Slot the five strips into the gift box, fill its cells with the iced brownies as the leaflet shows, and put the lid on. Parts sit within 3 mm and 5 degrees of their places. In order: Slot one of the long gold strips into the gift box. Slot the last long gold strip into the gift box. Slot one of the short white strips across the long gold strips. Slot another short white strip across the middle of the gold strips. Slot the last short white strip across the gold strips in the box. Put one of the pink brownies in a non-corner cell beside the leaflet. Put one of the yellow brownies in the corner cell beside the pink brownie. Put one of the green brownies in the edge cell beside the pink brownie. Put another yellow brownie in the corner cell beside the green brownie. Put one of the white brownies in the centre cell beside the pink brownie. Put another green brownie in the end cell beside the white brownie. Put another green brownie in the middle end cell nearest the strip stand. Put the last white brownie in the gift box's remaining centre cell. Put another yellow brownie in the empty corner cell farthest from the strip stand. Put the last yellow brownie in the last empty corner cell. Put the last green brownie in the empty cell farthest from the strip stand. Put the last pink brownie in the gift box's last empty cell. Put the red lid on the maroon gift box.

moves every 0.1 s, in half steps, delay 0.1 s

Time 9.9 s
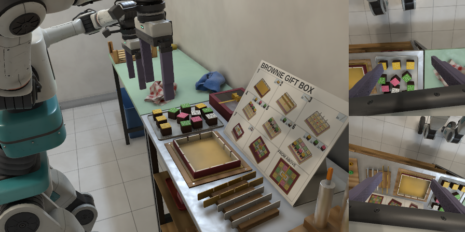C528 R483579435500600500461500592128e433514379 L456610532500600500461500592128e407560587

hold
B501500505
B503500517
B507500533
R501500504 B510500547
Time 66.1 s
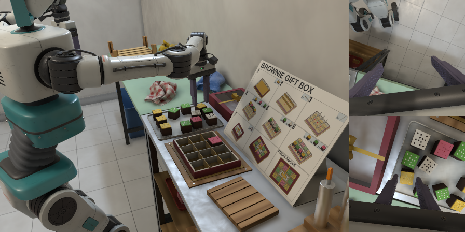C528 R517646546500600500412500453047e495575475 L377600590500600500428500570128e307558603

R499514502
R500504500500500500497
hold
R500500500500500500497
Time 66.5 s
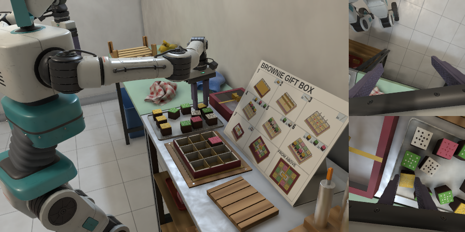C528 R517649546500600500412500453040e495576475 L377600590500600500428500570128e307558603

hold
R500500500500500500497
hold
R500500500500500500497
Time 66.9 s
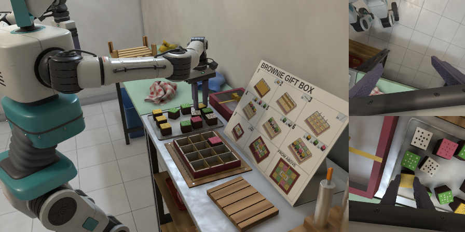C528 R517649546500600500412500453035e495577475 L377600590500600500428500570128e307558603

hold
hold
R500476500
R500448500
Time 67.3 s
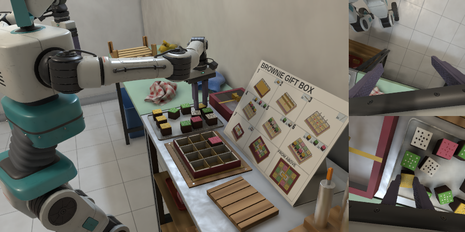C528 R517649546500600499412500453032e495576475 L377600590500600500428500570128e307558603

R501424498
R500418487
R501446454500504500500
R503482420500508500500
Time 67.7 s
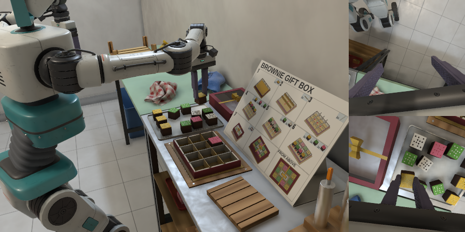C528 R517633544500600500412500453032e498569469 L377600590500600500428500570128e307558603

R507504402499508502500
R505510401499508502500
R503510401499510502500
R503508401499510502500
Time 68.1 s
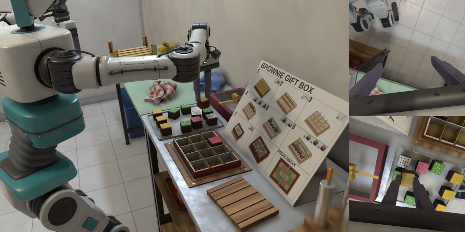C528 R518633523501600500409501459032e501570447 L377600590500600500428500570128e307558603

R503504401499510502500
R504504403498510501500
R503508407498508501500
R503514415499508502500
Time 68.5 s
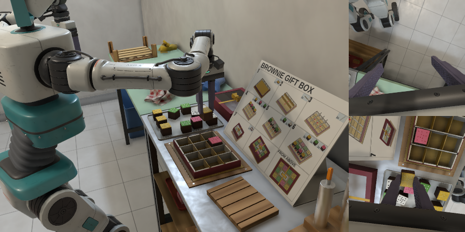C528 R519634501500600500406500466032e498570426 L377600590500600500428500570128e307558603

R503516434
R503516455
R500510479
R500504494
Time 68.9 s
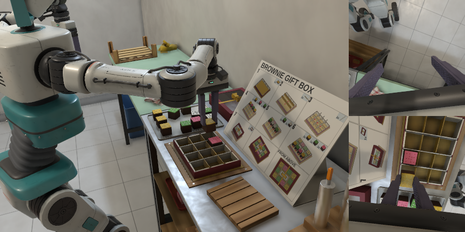C528 R520637489500600501405500469032e495570418 L377600590500600500428500570128e307558603

R500500500498500499500
hold
hold
R500520500
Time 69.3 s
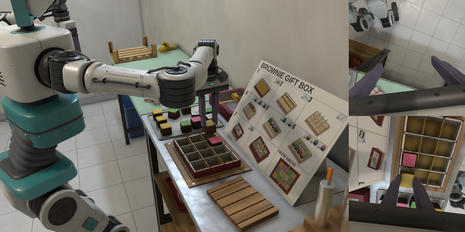C528 R520638488500600500405500469032e495570417 L377600590500600500428500570128e307558603

R500538500
R500540500
R499534502e500502500
R499528502e501498502
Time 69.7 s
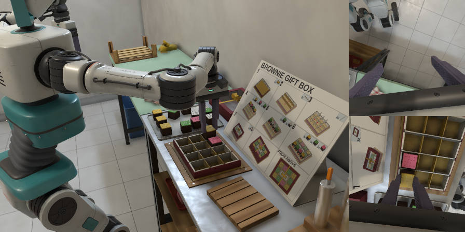C528 R520645488500600500405500469032e495572418 L377600590500600500428500570128e307558603

R502520501500502500506
hold
hold
R498500499
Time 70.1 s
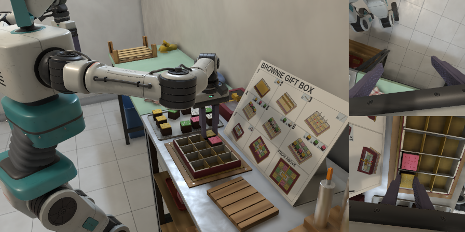C528 R520649488500600499405500470032e495572418 L377600590500600500428500570128e307558603

hold
hold
hold
hold
R500474500
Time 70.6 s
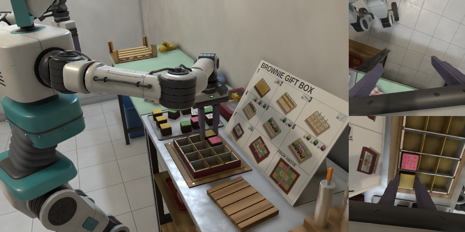C528 R520649488500600500405500470038e495572418 L377600590500600500428500570128e307558603

R498450506500498500503
R479454535500488500500
R459472567500476500505
R450490583500470500500
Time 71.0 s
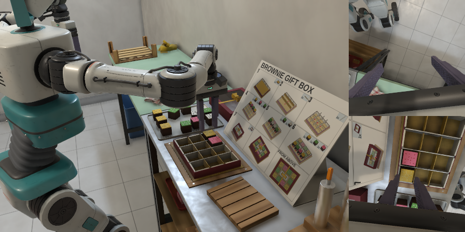C528 R516640493500600500407500463043e497571423 L377600590500600500428500570128e307558603

R448502589500468500503
R446508588500466500500
R446508588502466501500
R448508589502466501500e507500581
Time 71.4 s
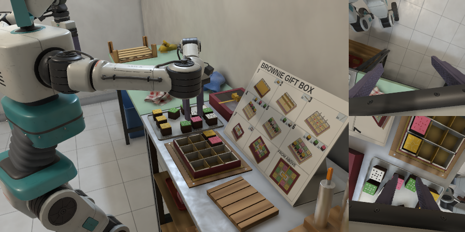C528 R505641513500600500419500441046e500573441 L377600590500600500428500570128e307558603

R448506589500466500500e502498590
R449504587500466500500
R451504579502470501500
R463502562502480499500
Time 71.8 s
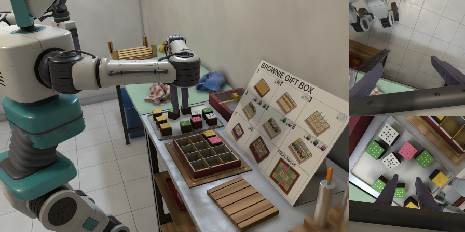C528 R493642532500600499437499422046e500574460 L377600590500600500428500570128e307558603

R475500542
R487500523
hold
hold
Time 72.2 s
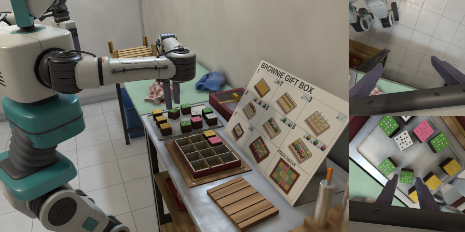C528 R488642541500600500442500418046e498574466 L377600590500600500428500570128e307558603

hold
hold
hold
R500516500500498500500
